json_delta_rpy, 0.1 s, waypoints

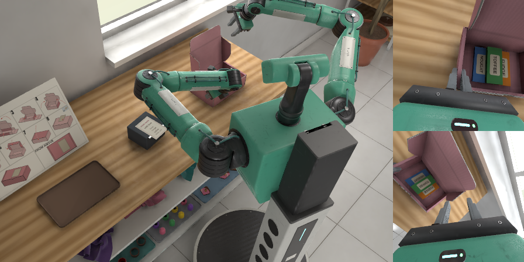R 692 -163 289, 49 16 -86, 87 -6 49, 42. L 559 2 57, 55 18 -82, 32 -95 0, 9. Base. Camera -606 701 1293, 59 -33 -74, -43 -90 5

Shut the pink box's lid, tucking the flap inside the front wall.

{"right": {"position": {"x": 43.6, "y": 78.9, "z": 20.0}, "rotation": {"roll": -9.9, "pitch": 2.3, "yaw": 15.4}}, "left": {"rotation": {"roll": -0.1, "pitch": 0.3, "yaw": -0.1}, "grip": 0.00}, "base": {"forward": -0.1, "left": 0.1, "turn_left": 0.0}}
